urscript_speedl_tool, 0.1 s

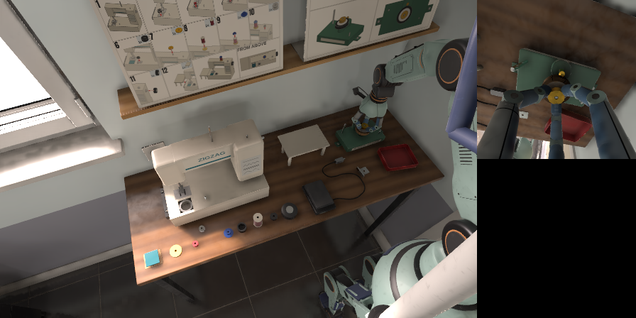R 441 899 721, 0 100 0, 100 0 7, 21, tips 0 -19 146, 16 8 146, -16 9 146. Base. Camera 1740, -5 84 54, 100 6 0

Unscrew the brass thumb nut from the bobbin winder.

speedl(in_tool([0.000, 0.000, 0.000, 0.00, 0.00, -2.10]), a=5)
rq_move(244)
set_thumb([0.000, 0.000, 0.000])
set_index([0.000, 0.000, 0.000])
set_middle([0.000, 0.000, 0.000])
set_base([0.000, 0.000, 0.00])
